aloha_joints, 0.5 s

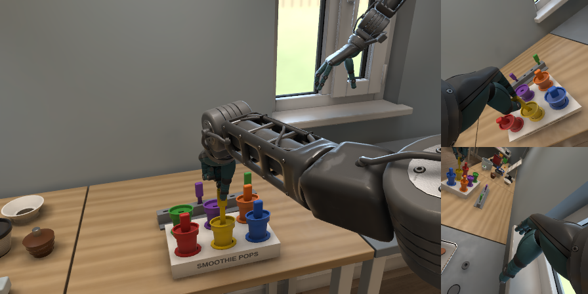R joints 2 139 -39 138 37 4 70, 355 -379 293, 0 0 -100, 91 42 0, 96, tips 15 -12 123, 21 106 124, 4 106 125, -13 107 122. L joints 38 62 -52 109 73 -49 -13, 510 232 185, 3 -1 -100, -65 76 -2, 1, tips 15 -35 124, 16 -58 126, 7 -45 64, -10 -43 57. Torso joints 522. Base. Camera 235 801 568, 40 -83 -40, -91 -42 -4
[0.656, 1.085, -0.913, 1.899, 1.275, -0.861, -0.230, 0.01, 0.015, -0.035, 0.124, 0.016, -0.058, 0.126, 0.007, -0.045, 0.064, -0.010, -0.043, 0.057, 0.042, 2.423, -0.672, 2.416, 0.639, 0.072, 1.223, 1.00, 0.015, -0.012, 0.123, 0.021, 0.106, 0.124, 0.004, 0.106, 0.125, -0.013, 0.107, 0.122, 0.522, 0.000, 0.000, 0.000]

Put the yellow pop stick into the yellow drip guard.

[0.606, 1.043, -0.942, 1.827, 1.242, -0.791, -0.276, 0.00, 0.016, -0.045, 0.122, 0.018, -0.049, 0.123, 0.007, -0.045, 0.064, -0.010, -0.043, 0.056, 0.041, 2.422, -0.672, 2.416, 0.639, 0.072, 1.223, 1.00, 0.015, -0.012, 0.123, 0.021, 0.106, 0.124, 0.004, 0.106, 0.125, -0.013, 0.107, 0.122, 0.522, 0.000, 0.000, 0.000]
